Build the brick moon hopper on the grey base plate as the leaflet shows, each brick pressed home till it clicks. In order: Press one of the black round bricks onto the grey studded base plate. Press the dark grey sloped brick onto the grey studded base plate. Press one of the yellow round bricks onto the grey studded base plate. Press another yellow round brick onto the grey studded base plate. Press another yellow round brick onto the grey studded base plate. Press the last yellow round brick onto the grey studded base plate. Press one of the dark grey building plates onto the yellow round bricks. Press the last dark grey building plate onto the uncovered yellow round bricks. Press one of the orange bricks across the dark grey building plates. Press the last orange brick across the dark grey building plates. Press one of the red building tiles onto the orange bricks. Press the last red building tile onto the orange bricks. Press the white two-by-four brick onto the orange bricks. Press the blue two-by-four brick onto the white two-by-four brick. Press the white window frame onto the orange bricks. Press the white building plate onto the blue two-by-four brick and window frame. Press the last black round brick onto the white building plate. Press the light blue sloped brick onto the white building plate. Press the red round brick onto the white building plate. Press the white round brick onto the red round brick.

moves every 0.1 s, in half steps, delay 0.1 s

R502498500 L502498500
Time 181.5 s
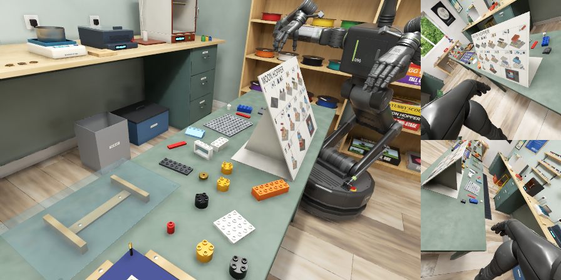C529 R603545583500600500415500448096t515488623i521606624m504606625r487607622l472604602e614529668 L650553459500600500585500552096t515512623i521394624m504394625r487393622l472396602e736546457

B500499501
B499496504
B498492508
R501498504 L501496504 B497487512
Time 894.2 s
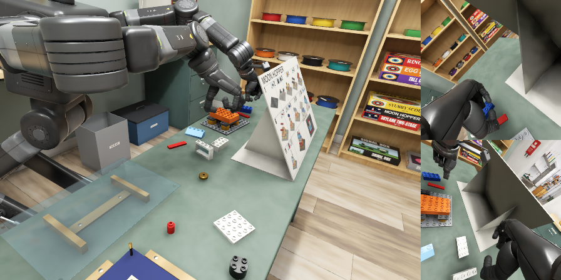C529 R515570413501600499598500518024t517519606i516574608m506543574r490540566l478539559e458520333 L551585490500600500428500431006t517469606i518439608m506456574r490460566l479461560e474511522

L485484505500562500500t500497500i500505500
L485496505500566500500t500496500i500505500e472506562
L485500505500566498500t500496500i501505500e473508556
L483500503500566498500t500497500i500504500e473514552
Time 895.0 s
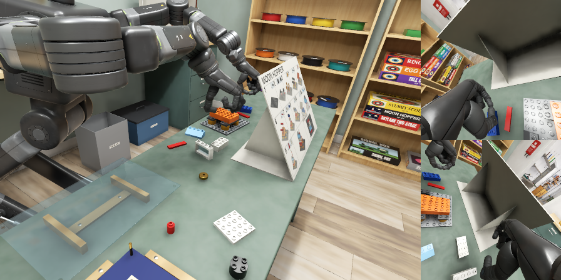C529 R515570413501600499598500518024t517519606i516574608m506543574r490540566l478539559e458520333 L546581493500600500401500511000t517462607i519448608m506456574r490460566l479461560e462510544

L487514504500548500500t500499499i500502499
L489530502500534500500t501498498i501503497m500500498r500500498l500499498
L492548498500518500500m500500497r500500497l501500497
L495558497i501503498m500500497r500500497l501500497
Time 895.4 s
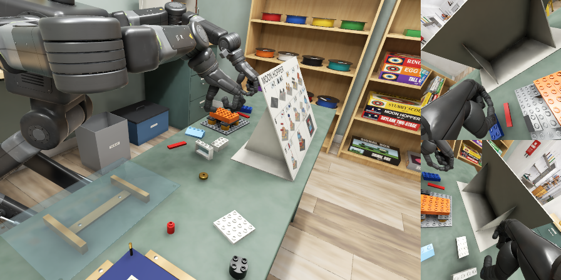C529 R515570413501600499598499518024t517519606i516574608m506543574r490540566l478539559e458520333 L544583494500600500410500544000t517460606i519449608m507456573r490460566l478461559e459516549

L495550497t500498499m500500497r500500497l500500498e512526490
L495532497500500500500m500500497l500499498
L495512497r500499498
hold
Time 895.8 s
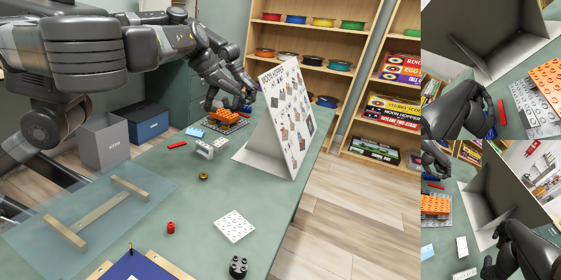C529 R515570413501600499598499518024t517519606i516574608m506543574r490540566l478539559e457520333 L544592494500600500412500547000t518460606i520449608m507456569r490460562l479460556e461519549

hold
Li500502499
L496500497
Lt500499499
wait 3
L496516497
L496530499
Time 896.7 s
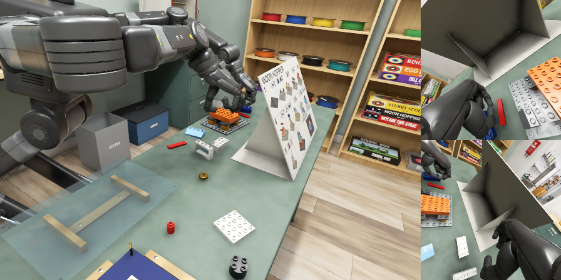C529 R515570413501600499598500518024t517519606i516574608m506543574r490540566l478539559e457520333 L544593494500600500412500547000t517461606i519449608m507456568r490459561l479460555e461520549

L494542499
L495542497
L495536497
L495530497
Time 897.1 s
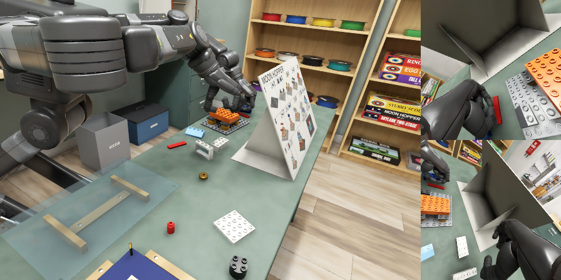C529 R515570413501600499598500518024t517519606i516574608m506543574r490540566l478539559e457520333 L544600494500600500412500547000t517461606i519449608m507456568r490459561l479460555e462523548

L495522497
L495518495
L501512494
L508512489t500497499
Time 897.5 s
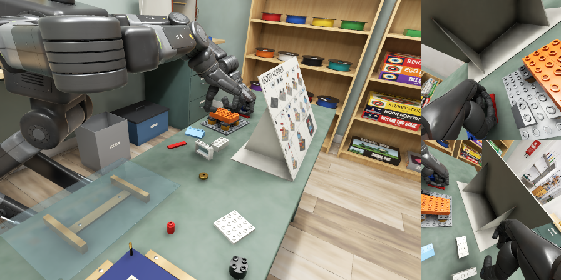C529 R515570413501600499598499518024t517519606i516574608m506543574r490540566l478539559e457520333 L544604494500600499412501547000t517461606i520450606m507456568r490459561l479460555e462526547

L523510484t500496499i500502500m500500498r500499498l500500499
L533510480t501495499l500499498e528520461
L528510481m500500497r499499498
L519510485m500499498r499500498l500499498
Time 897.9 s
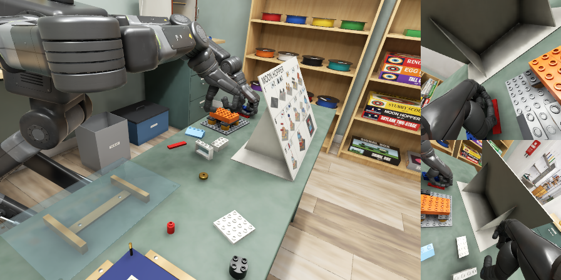C529 R515570413501600499598500518024t517519606i516574608m506543574r490540566l478539559e458520333 L549604492500600499412501547000t517461605i520451606m507456567r490458559l479460554e465527543

hold
L499508496r500500499
L495498497
L493486496
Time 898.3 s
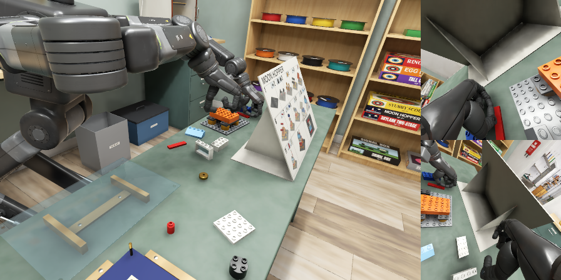C529 R515570413501600499598500518024t517519606i516574608m506543574r490540566l478539559e458520333 L552604490500600499412501547000t517461605i519450607m507455565r490458558l478459552e467528540

L495468497t501500500i500498500m500500502r500500502l501500501
L495456497t500507500i499489500r500500504l500500503
L495468497t500512501i498484500m500501504r500503505l500501504
Lt499512501m500500504r500502506
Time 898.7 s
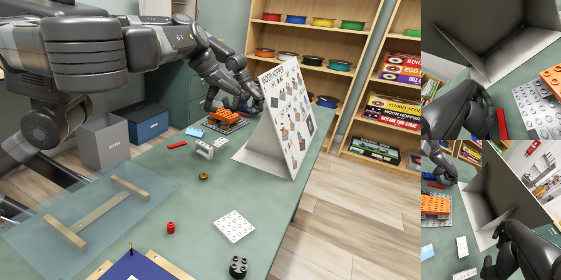C529 R515570413501600499598500518024t517519606i516574608m506543574r490540566l478539559e458520333 L552599490500600500412500547000t518462606i519446607m507455566r490458559l478459553e467525541

Li499492500m499500506l500500503
Lt500503500m499500505l500500502
Li500499500m500501504r500499501
L495496497
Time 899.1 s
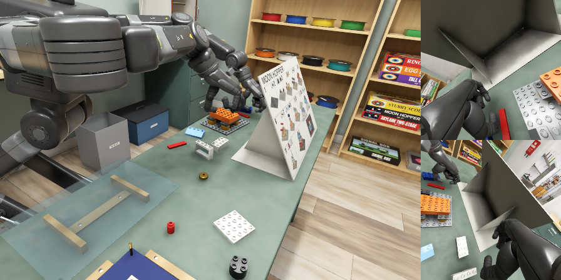C529 R515570413501600499598500518024t517519606i516574608m506543574r490540566l478539559e458520333 L552598490500600500412500547014t517473607i517432608m506456573r490460565l478459558e466525541

L495488497l501501501
L496474497500494500500
L496456497500486500500e501476494
L494452499500472500500l500501501
